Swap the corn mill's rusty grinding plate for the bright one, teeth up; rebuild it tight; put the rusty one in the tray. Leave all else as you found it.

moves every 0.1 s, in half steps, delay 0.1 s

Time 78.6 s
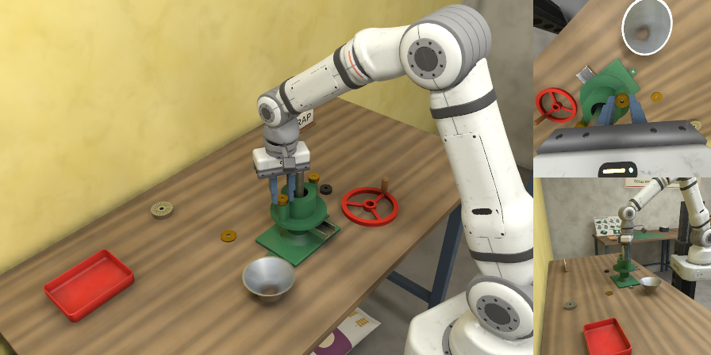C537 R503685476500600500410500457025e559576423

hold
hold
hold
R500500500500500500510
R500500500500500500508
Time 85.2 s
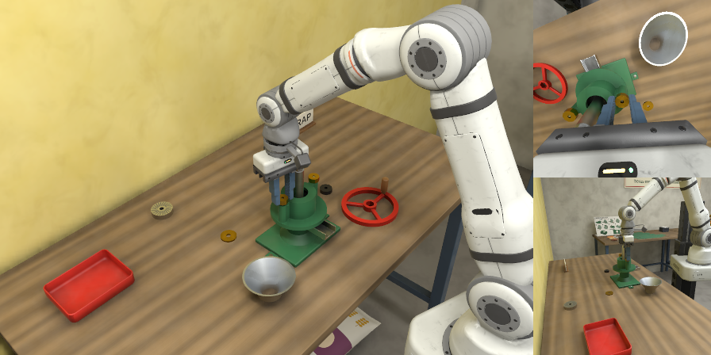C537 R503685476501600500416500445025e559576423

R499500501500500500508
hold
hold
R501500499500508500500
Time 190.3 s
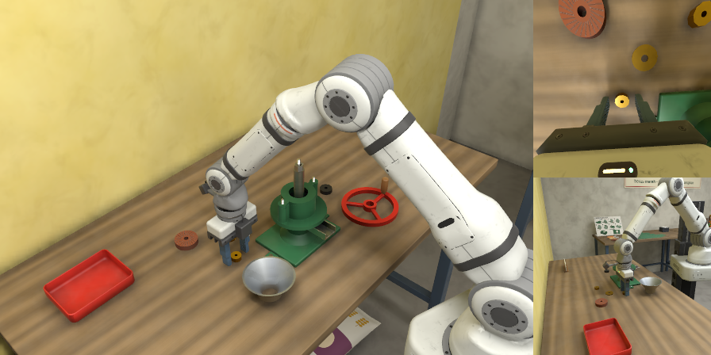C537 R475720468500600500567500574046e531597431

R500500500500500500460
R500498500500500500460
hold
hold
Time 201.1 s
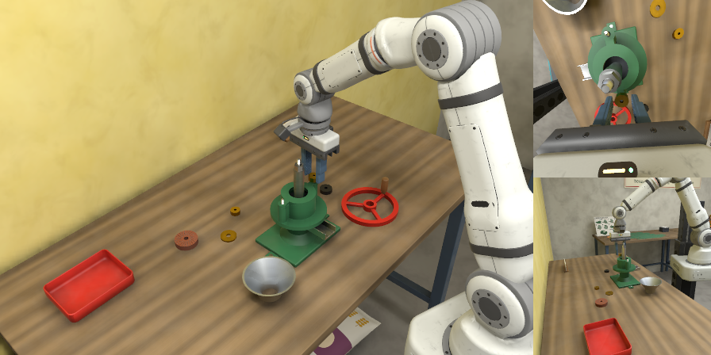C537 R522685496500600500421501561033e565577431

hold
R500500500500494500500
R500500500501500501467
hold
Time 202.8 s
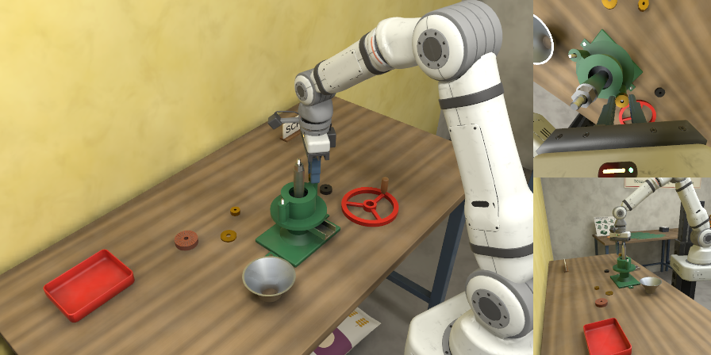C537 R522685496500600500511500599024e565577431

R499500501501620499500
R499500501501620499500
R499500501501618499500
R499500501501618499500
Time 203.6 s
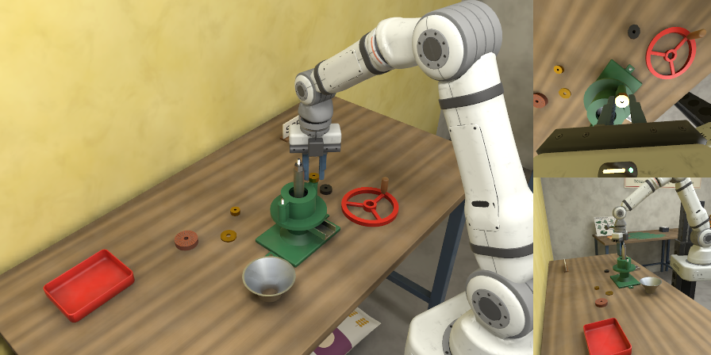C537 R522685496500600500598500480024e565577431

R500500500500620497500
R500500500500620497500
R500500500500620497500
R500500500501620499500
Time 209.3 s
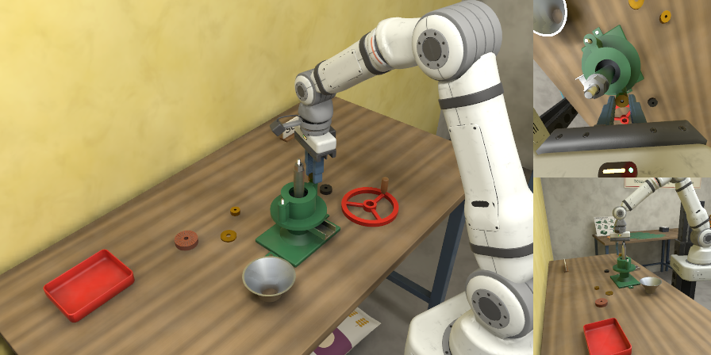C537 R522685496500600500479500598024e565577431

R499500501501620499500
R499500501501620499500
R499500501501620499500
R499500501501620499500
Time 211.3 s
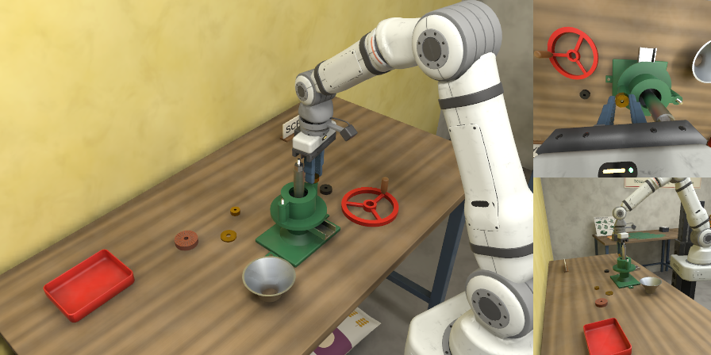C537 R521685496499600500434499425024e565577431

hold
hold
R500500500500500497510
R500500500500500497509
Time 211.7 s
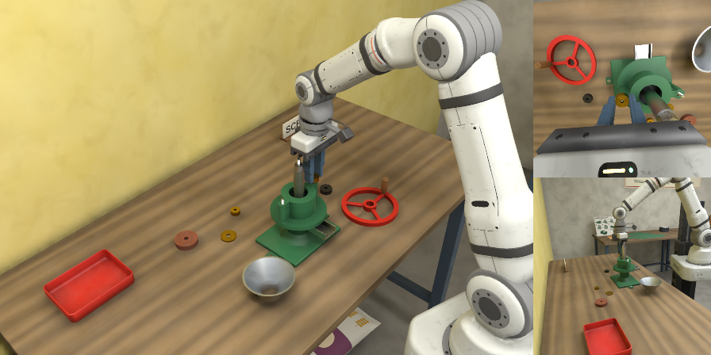C537 R521685496500600500432500426024e565577431

hold
hold
hold
hold
R500498500500476500500
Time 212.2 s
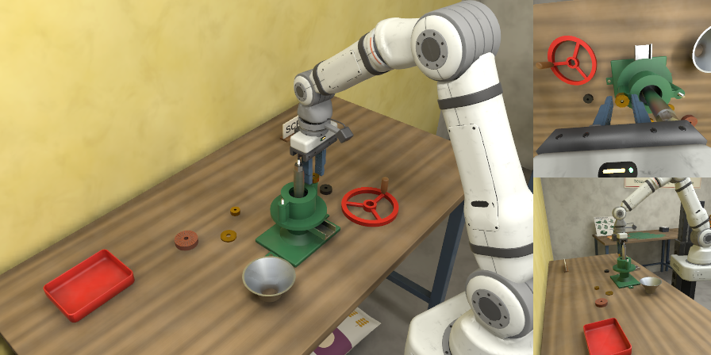C537 R521685496501600500432500426033e565577431

R500498500499434501500
R500500500500400503500
R500500500500386503500
R500500500499386501500
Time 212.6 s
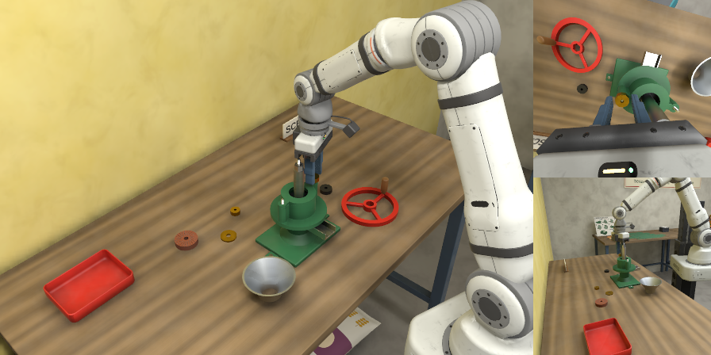C537 R521685496500600500475500403033e565577431

R500498500500386500500
R500500500500386500500
R500500500499386501500
R500500500499386501500
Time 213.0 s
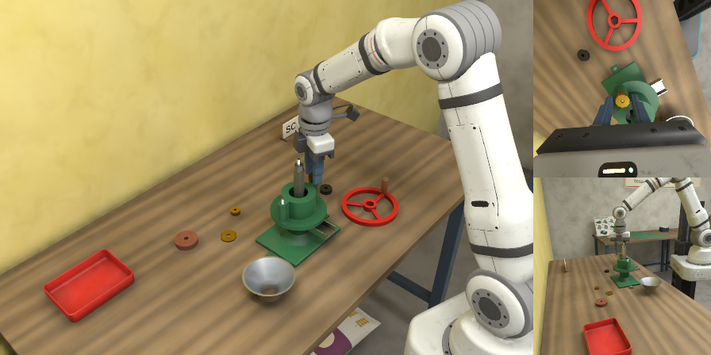C537 R521685496500600500552500415033e565577431

R501500501499386501500
R501500499500386500500
R500500500500386500500
R500500500499386501500
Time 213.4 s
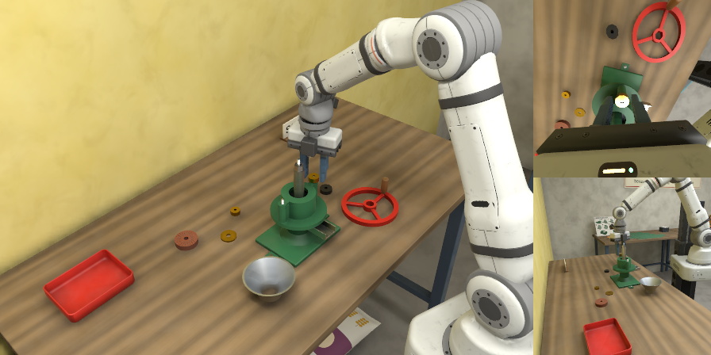C537 R522685496500600500597500478033e565577431

R500498500499386501500
R500500500500386500500
R500500500500386500500
R500500500499386501500
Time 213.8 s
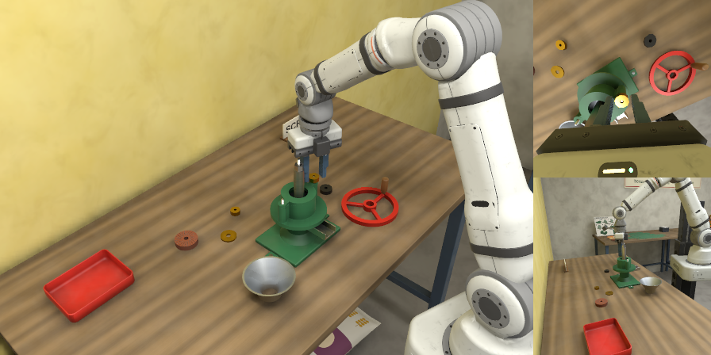C537 R522685496500600500584500554033e565577431

R500500500499386501500
R500500500500384500500
R500500500500384500500
R500500500499386501500
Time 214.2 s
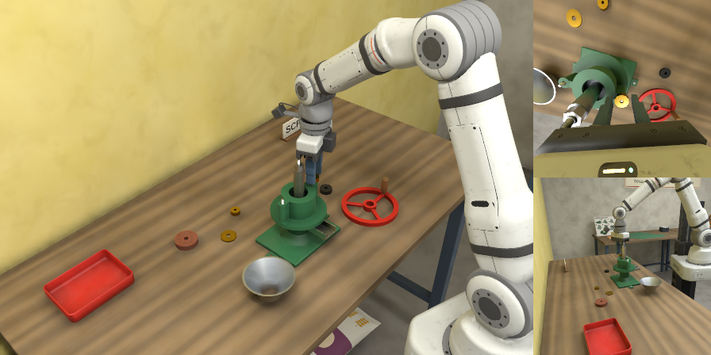C537 R522685496500600500519500598033e565577431

R500500500499386501500
R500500500500410500500
R500498500500452500500
hold
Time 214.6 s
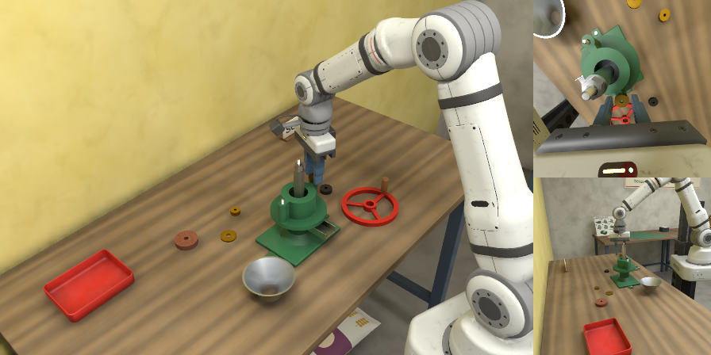C537 R522685496500600500452500588033e565577431

R500500500
R500500500500500500467
hold
hold
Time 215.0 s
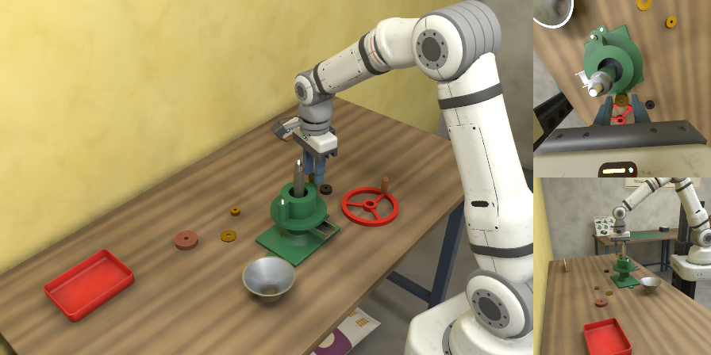C537 R522685496500600500450500587029e565577431

hold
hold
hold
R499500501500526500500
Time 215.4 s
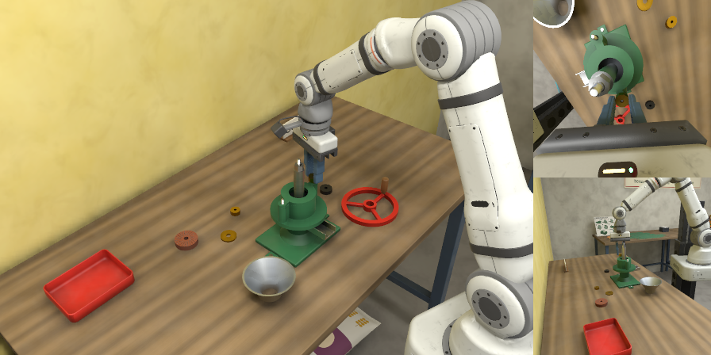C537 R522685496500600500450501587024e565577431

R499500501501570499500
R499500501501602499500
R499500501501616499500
R499500501501618499500
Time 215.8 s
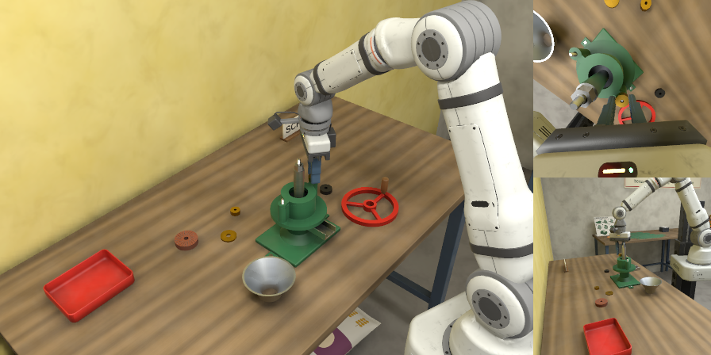C537 R522685496500600499508500600024e565577431

R499500501501618499500
R499500501501618499500
R499500501503620500500
R499500501503620497500
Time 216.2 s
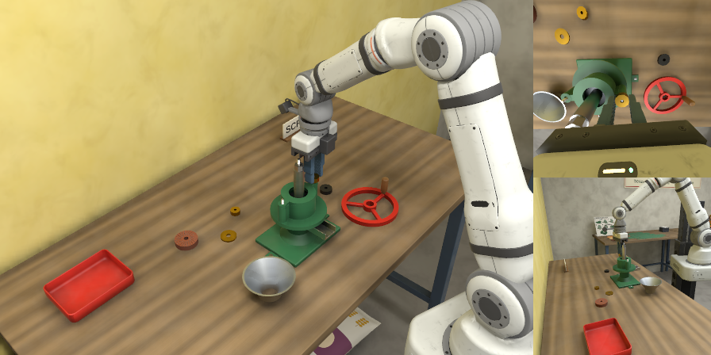C537 R522685496500600499578501562024e565577431

R499500501503618497500
R499500501501618499500
R500500503501618499500
R500500503501618499500
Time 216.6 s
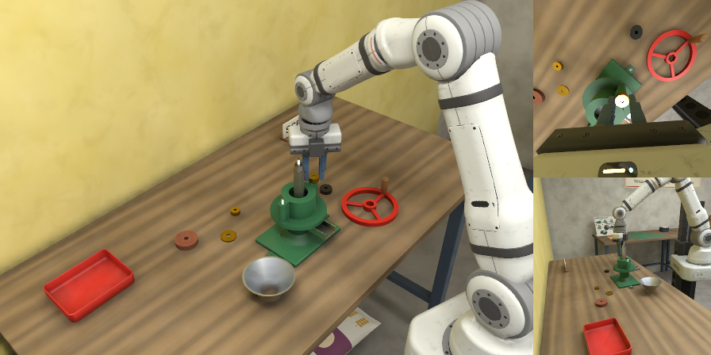C537 R522685496500600499599500484024e565577431

R500500503501616499500
R500500503501618499500
R500500503501618499500
R501500501500618497500
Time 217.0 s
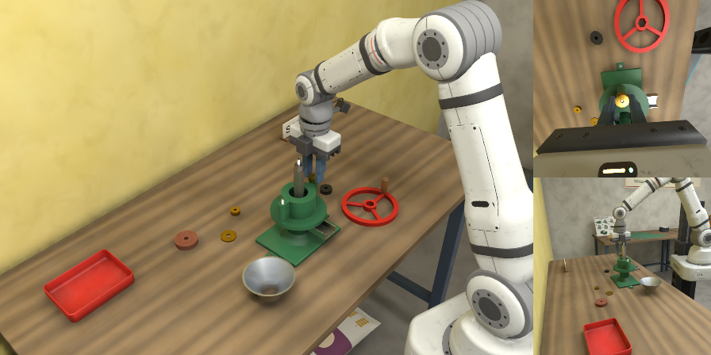C537 R521685496499600500556500417024e565577431

R501500501500618497500
R500500500501620499500
R499500501501620499500
R499500501501594499500
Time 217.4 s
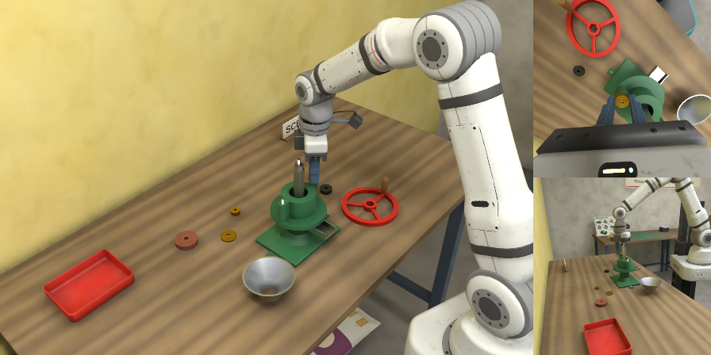C537 R522685496500600500479500402024e565577431

R500500500501550499500
R500500500500518500500
hold
hold
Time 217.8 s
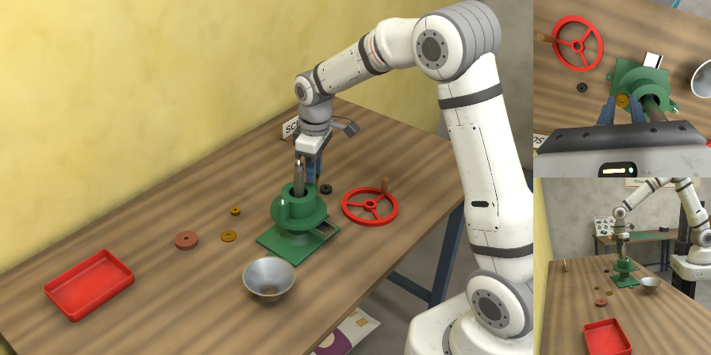C537 R521685496500600500458500409024e565577431

R500500500500502500510
R500500500500502500508
hold
hold
R500492500
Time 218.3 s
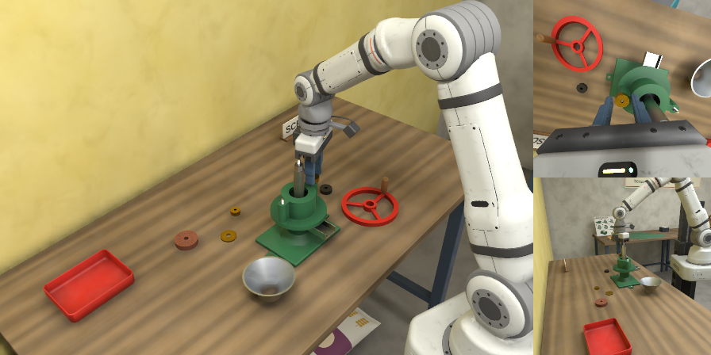C537 R521685496500600500457500410032e565577431

R500476500
R499454501500492500500
R496436501500478500500
R491426503500454500503
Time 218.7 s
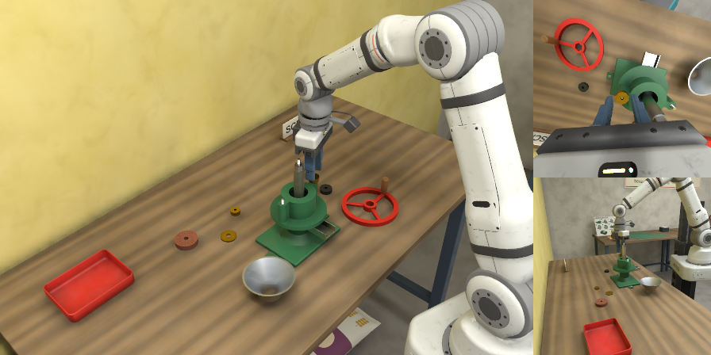C537 R521679496500600500461500408032e567575428

R483428505500426500500
R472440508499404501505
R460458511499392501500
R450478512499388501500
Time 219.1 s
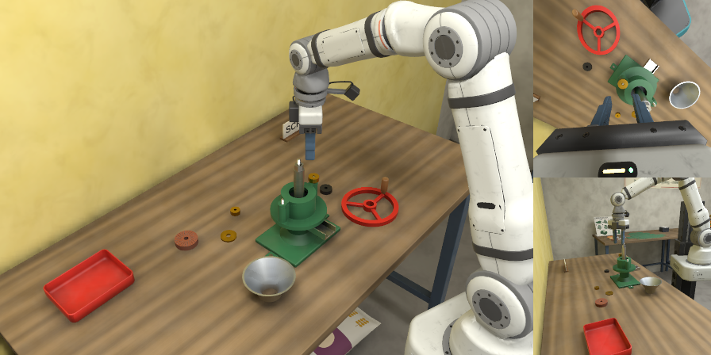C537 R517666497500600500514500401037e567575427

R446498513500388500500
R446514513499390501503
R449524513499390501500
R452530513499388501500
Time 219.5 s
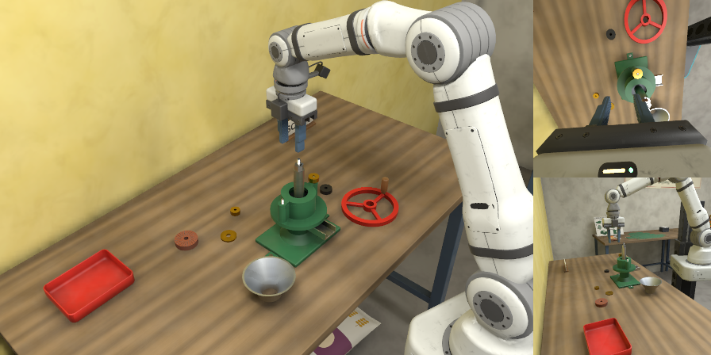C537 R505666500500600500585500447040e560579431

R453536512500388500500
R453538512500388500504
R456540512499390501500
R456544512499392501500
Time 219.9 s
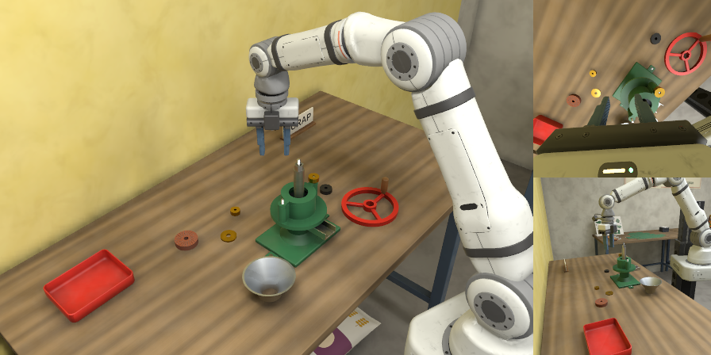C537 R497673502501600500599499513044e553585437

R453552512500400503500
R450560512500420503500
R447566512500450500500
R445576515500474500500
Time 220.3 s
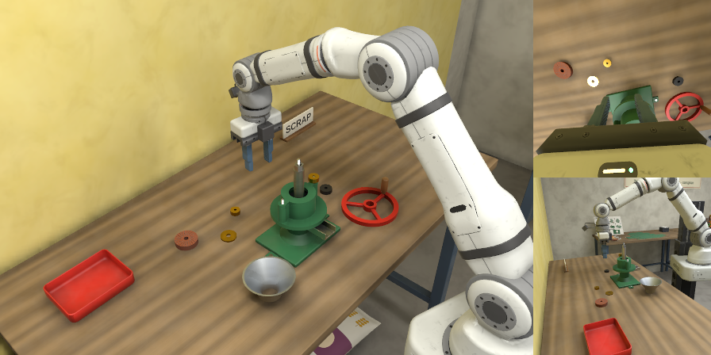C537 R487684505500600500572500569044e544593442

R440588516
R446588513
R457576511
R473558507
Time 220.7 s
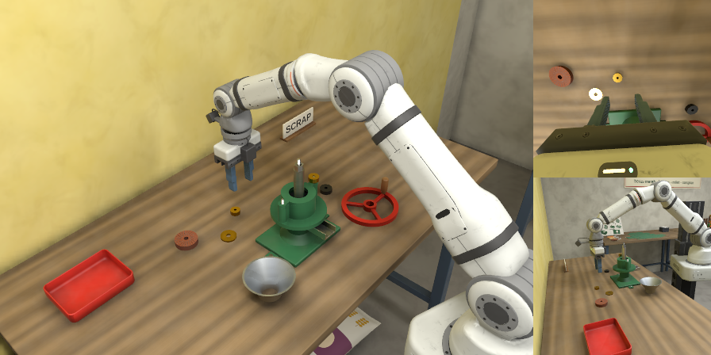C537 R476701507501600500567500574044e535606448

R487540504
R494524503
hold
hold
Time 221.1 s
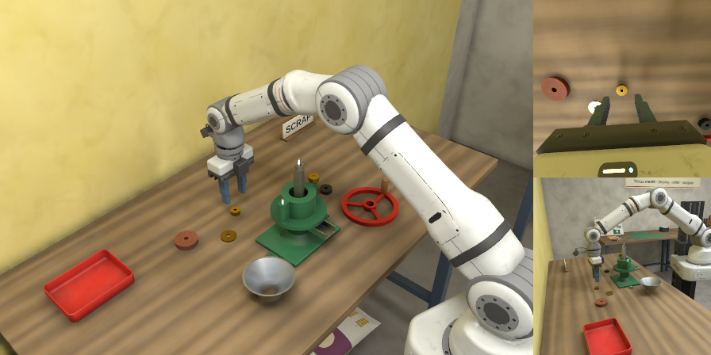C537 R473708508500600500567500574044e533610450

hold
hold
hold
R499512499
R499526499
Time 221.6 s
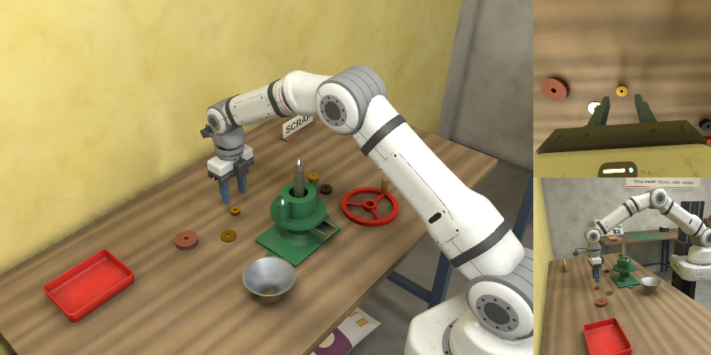C537 R473709508500600500567500574044e532610450

R499542499
R500546500
R501542499
R500530500
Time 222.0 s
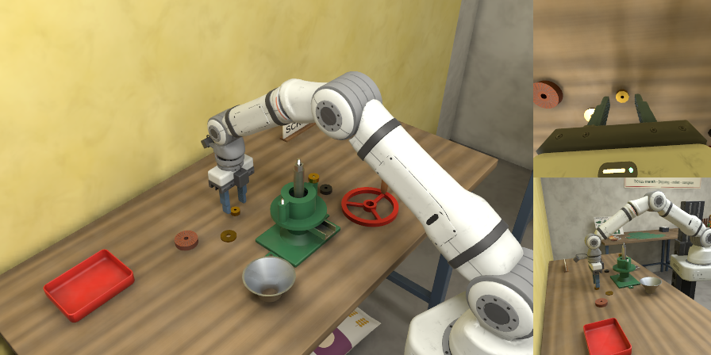C537 R473718508500600500567500574044e531614451

R500514500
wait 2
R500500500500500500460
R500500500500500500460
R500500500500500500460
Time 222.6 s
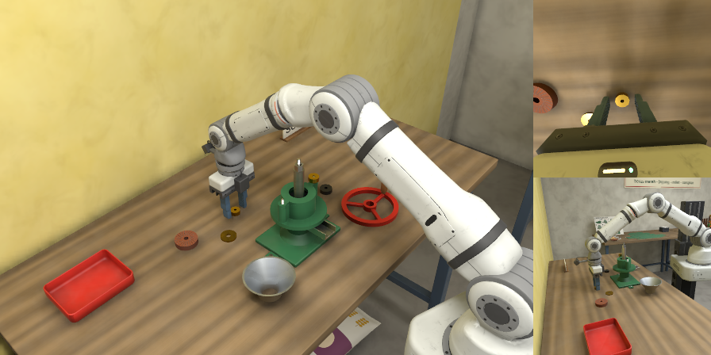C537 R473719508500600500567500574044e530615452

R500500500500500500460
R500500500500500500466
hold
hold
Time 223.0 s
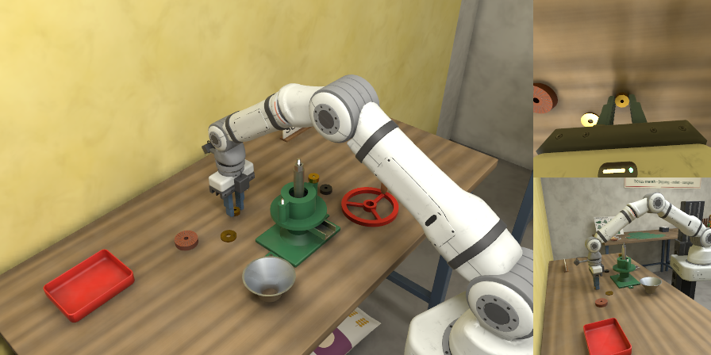C537 R473719508500600500567500574024e530615452

hold
R500482500
R503460497
R513430488
R525410474
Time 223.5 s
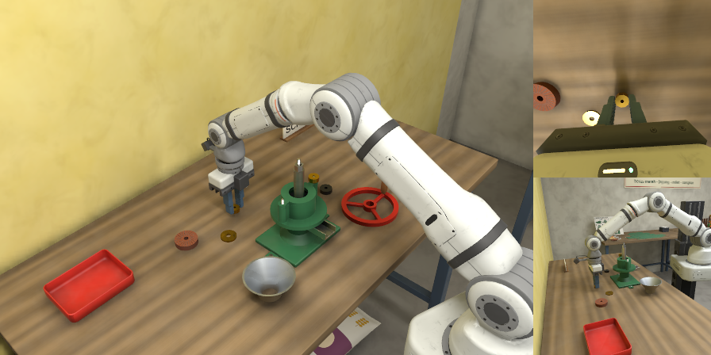C537 R473715508500600500567500574024e532611450

R540396456
R552396444
R552410444500498500500
R545428451499492499500
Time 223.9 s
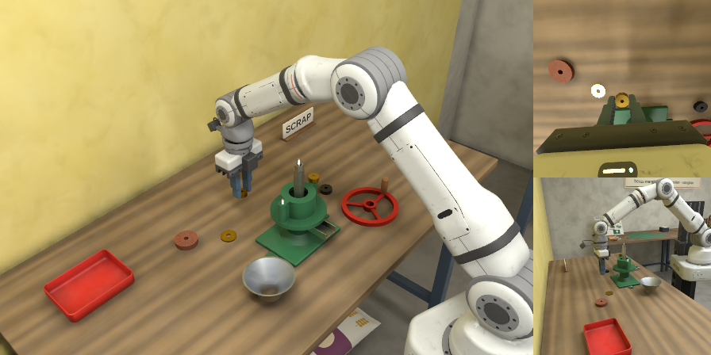C537 R482694499500600500567500574024e543593439

R536448460499468499500
R529460469499438499500
R523470475499410501500
R520474478499392501500
